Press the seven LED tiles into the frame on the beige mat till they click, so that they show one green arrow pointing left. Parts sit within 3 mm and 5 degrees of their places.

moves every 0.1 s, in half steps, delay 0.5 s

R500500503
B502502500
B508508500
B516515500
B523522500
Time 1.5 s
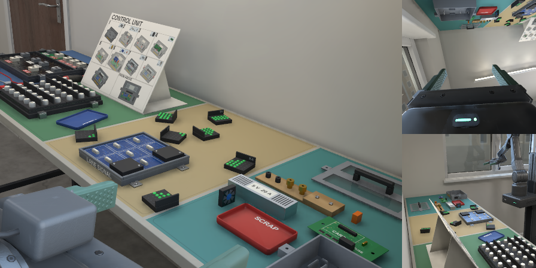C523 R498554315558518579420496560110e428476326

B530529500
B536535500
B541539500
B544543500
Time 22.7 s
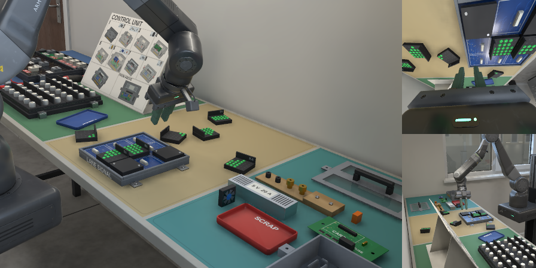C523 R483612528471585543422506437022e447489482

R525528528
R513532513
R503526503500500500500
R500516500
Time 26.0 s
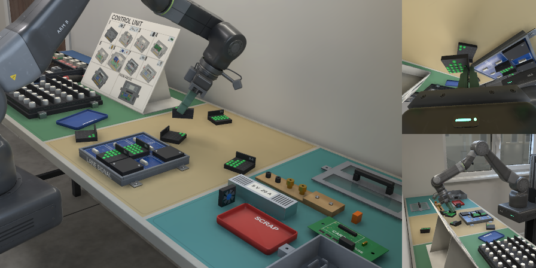C523 R490612541449586495512501401003e454508504

R462496473499420499500
R463498474500420500500
R463498474500422500500
R462500476500422500500
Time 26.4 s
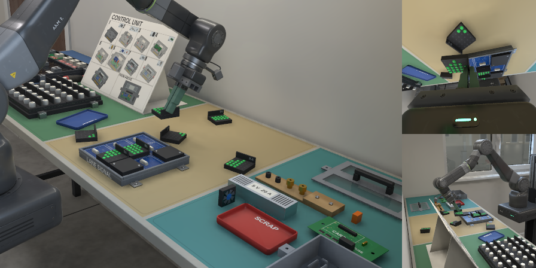C523 R483611536459586470560501420003e447506508

R462502476500422500500
R463502474500422500500
R463506474500422500500
R465512476500428500500
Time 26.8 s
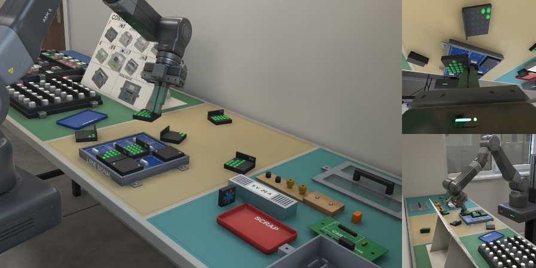C523 R473611530488586450597500477003e431498509

R475518483500448500500
R486520489500470500500
R494516494500488500500
R500510497
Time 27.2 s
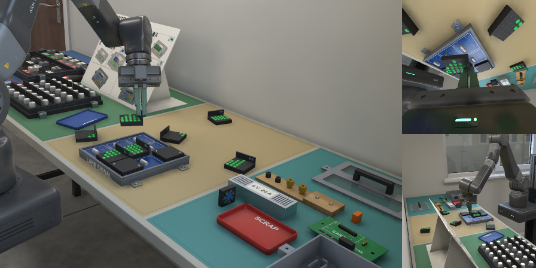C523 R465611525519586452593500536003e418490505

R500506497
hold
hold
hold
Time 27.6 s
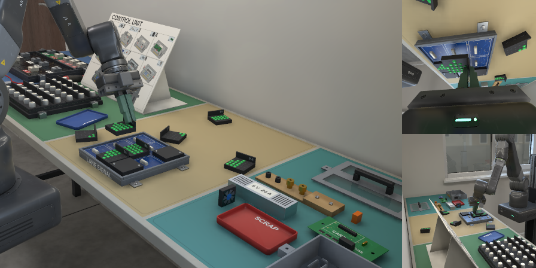C523 R460615522534585461575500566003e413488504

hold
hold
R500498497
hold
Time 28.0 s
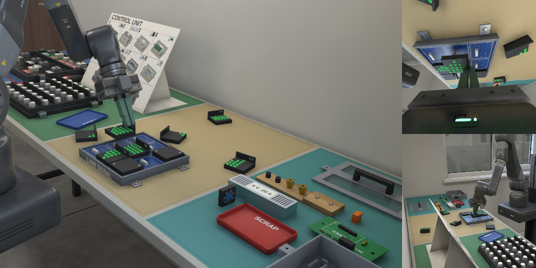C523 R461617522534585461575500566003e414489505

R500498497
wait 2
R500510497
R500520497
R500524500503498500500
R500524500
R500520497500500500500
R500516497
R499510499
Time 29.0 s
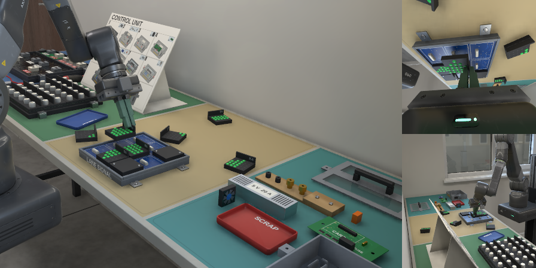C523 R461619521534585460575500566003e414490507

R499508499
hold
hold
R500500497500500500539
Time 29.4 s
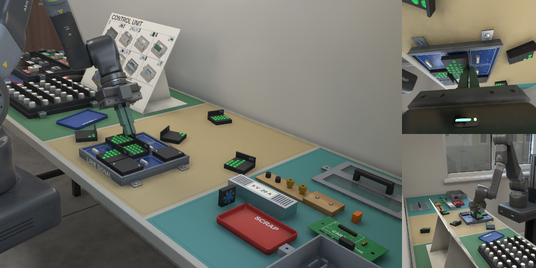C523 R461624522534586461575500566003e415493510

hold
hold
hold
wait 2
R500498500503500497500
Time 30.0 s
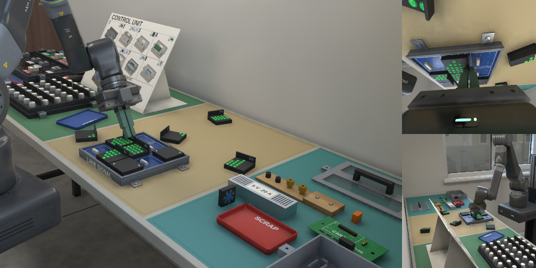C523 R461625522534585461575500566003e416493511

R501496499509500492500
R501496499514500486500
R501506496511500489500
R501516496
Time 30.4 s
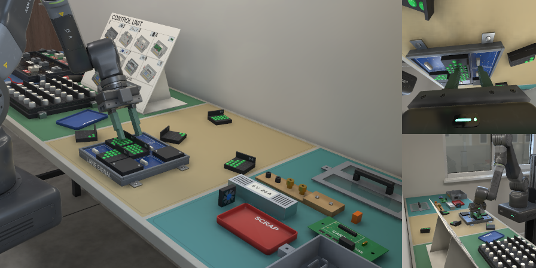C523 R461625522534585461575500566042e416493511

R504522496
R506524494
R506524494
hold
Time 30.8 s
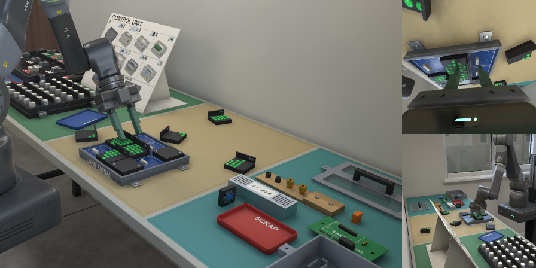C523 R461625522540585467575490566042e415492510

R506524494
hold
R504520496
R503496497
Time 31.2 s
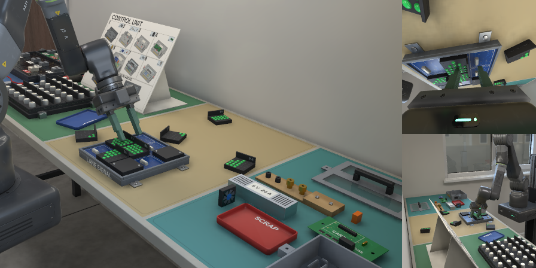C523 R461625522540585467575490566041e415493510

R500468497
R497450500506500500500
R489448506508502506480
R479460515516506516500
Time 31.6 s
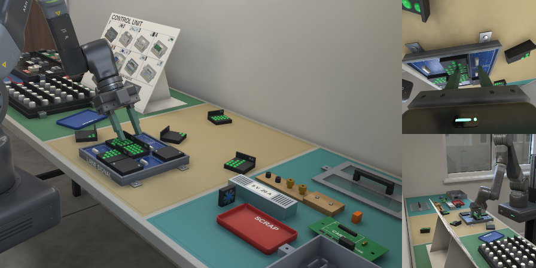C523 R461625522540585466575491566041e415493510

R466472525525512526500
R452482534537516534500
R442490541545520540500
R438496545551522540500
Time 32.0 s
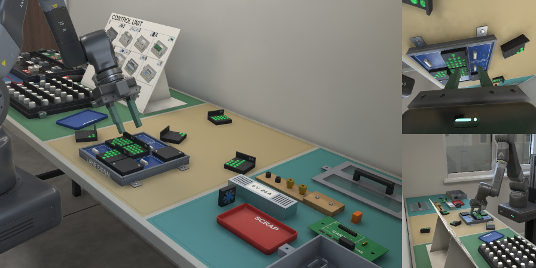C523 R460617522539587469575490565042e412487502

R439498546554522537500
R442502544551522534500
R446508539547520530500
R456516532541516521500
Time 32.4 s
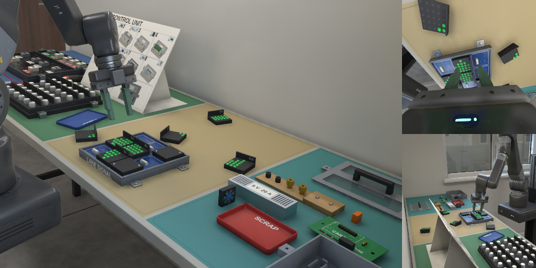C523 R450613530514599490584493553042e411480491

R466522525532514516500
R477530514521510510500
R489534506511504506500
R494528503
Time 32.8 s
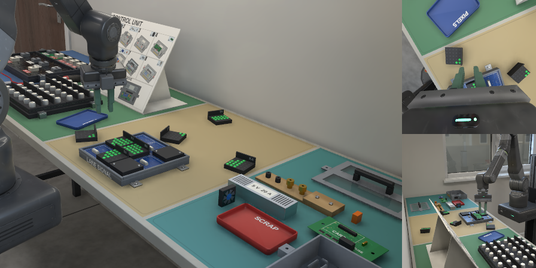C523 R438613540491596528593498537022e411478486

R497518500501500501500
R497510497
hold
hold
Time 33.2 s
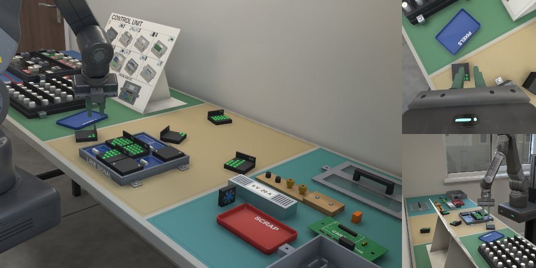C523 R433619544487588545595499530022e416481490

hold
R499512499
R499526499
R500530500
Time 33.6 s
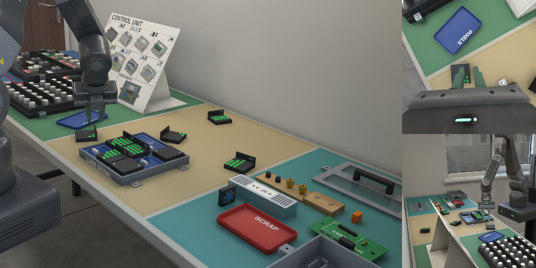C523 R432622544486588545595500530022e418482493

R501526499500502500478
R500518497
R500510497500500500500
hold
hold
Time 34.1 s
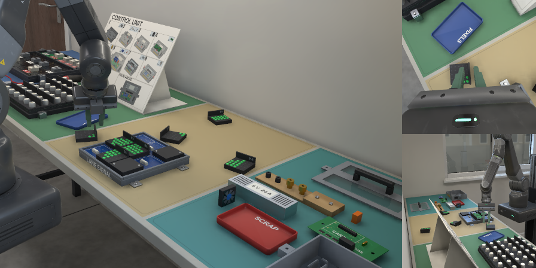C523 R432627544486588545595500530022e420485496

hold
R499488499
R500472497
R501452493500498500500
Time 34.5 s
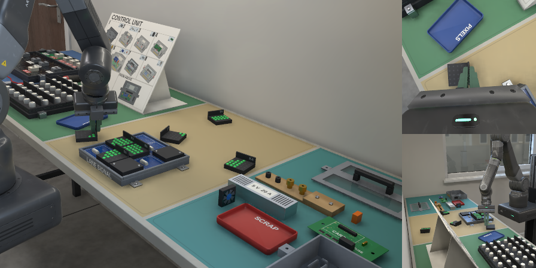C523 R432629544486588545596500529003e422487499

R504440487500496500500
R509442477500490500500
R516452465500486500500
R523464452500482500500
R527472442500476500500
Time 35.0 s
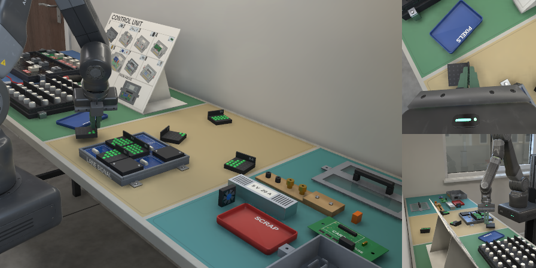C523 R433624543486588545595500530003e419483494

R530482436500474500500
R530490434500472500500
R529496438499474499500
R527502445499476499500
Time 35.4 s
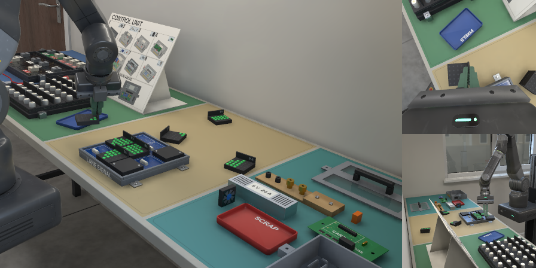C523 R436613536481588543592500539003e416477481

R520510455500482500500
R514516466500488500500
R509518480499492499500
R503520492
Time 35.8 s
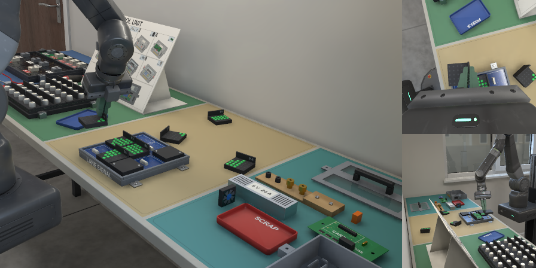C523 R443610522473588539582500557003e421476475

R500518497500498500500
R500512497
hold
hold
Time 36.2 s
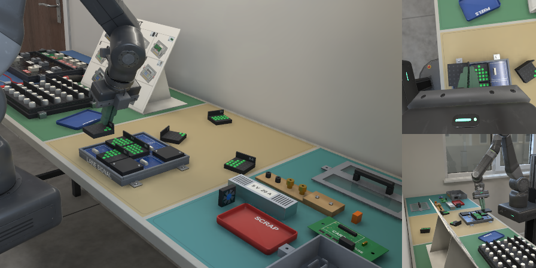C523 R446613515469588536576500566003e426477475

hold
hold
hold
R499500501
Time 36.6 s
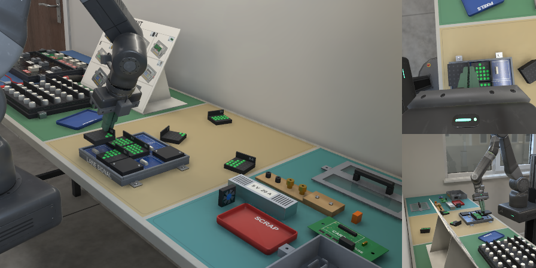C523 R446616514469588535575500566003e429479477

hold
R497498500
R497498500
hold
R499502499
R499510499
R500518497
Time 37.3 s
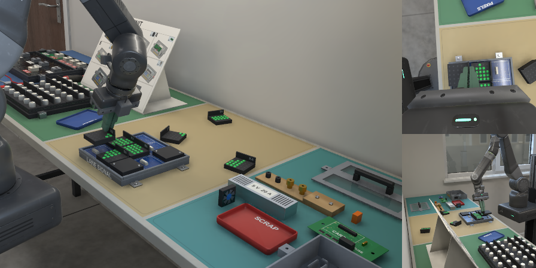C523 R446616515469588535575500566003e429479477

R500524497
R499524499
R499520501
R499516499
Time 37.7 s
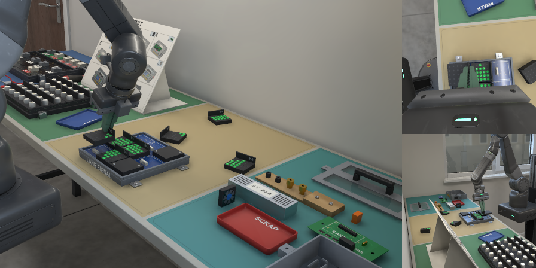C523 R446617515469588535575500566003e429479478

R499512499
R499508499
hold
hold
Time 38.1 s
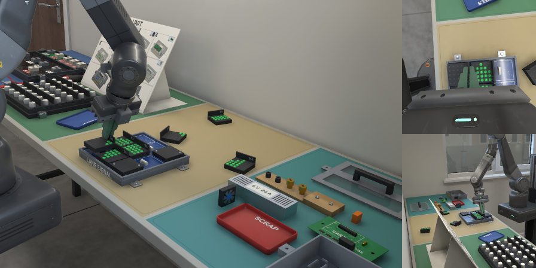C523 R446622515469588535575500566003e434482481

hold
R499500499500500500539
hold
hold
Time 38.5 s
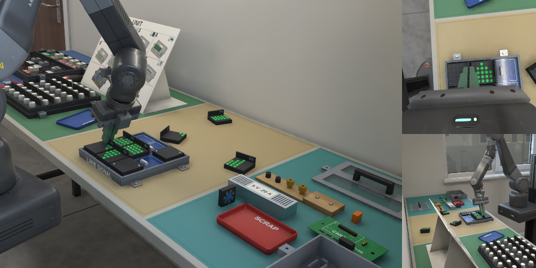C523 R446624515469588535575500566003e435484483

hold
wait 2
R500498500504500496500
R501498501511500486500
R500504500511500486500
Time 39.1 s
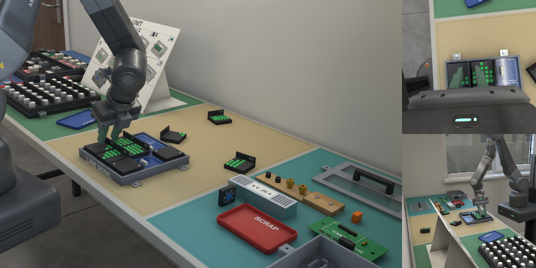C523 R446624514469588535575500566042e435484483

R496512501507500493500
R497518503
R496522504
R496524504
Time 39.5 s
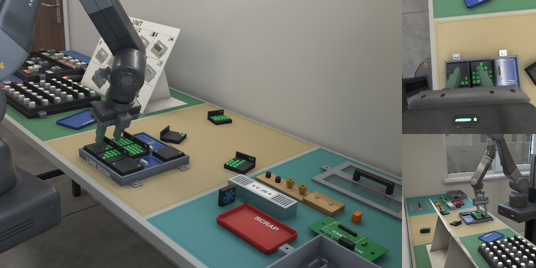C523 R447624515473588539575494566042e435483482

hold
hold
R497496503
R500468500
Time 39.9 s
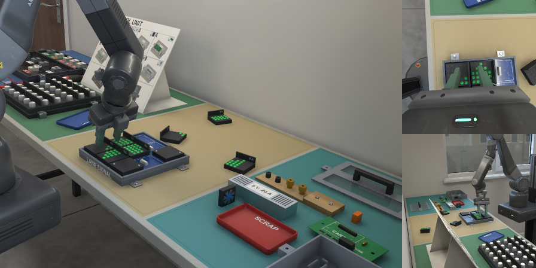C523 R446625515475588541575490566041e436483482

R503450503503504497500
R510450507501510499480
R525460523499522501500
R541470541499536504500
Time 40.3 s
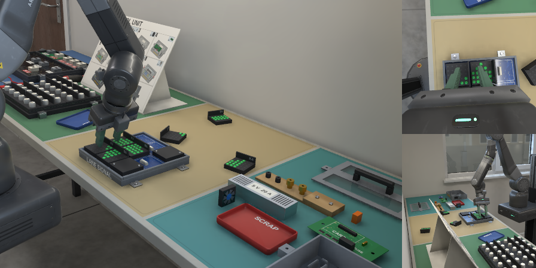C523 R446625515475588541575491566042e435483481

R556482557499550504500
R569490564497560506500
R575494570497566506500
R573498571497566506500
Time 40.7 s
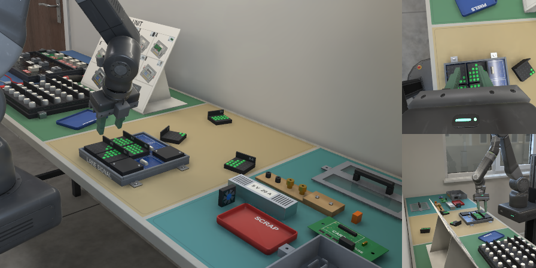C523 R449615517479588543580491559031e427478475

R568504565496562507500
R562508560494558506500
R555516553497550503500
R545522543497540503500
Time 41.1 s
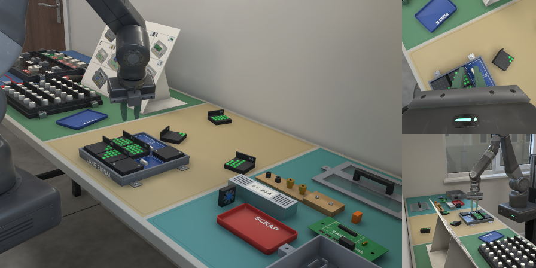C523 R464612531495588547598495520022e427479479

R528530526497526500500
R513534510499514499500
R504528501
R500518500
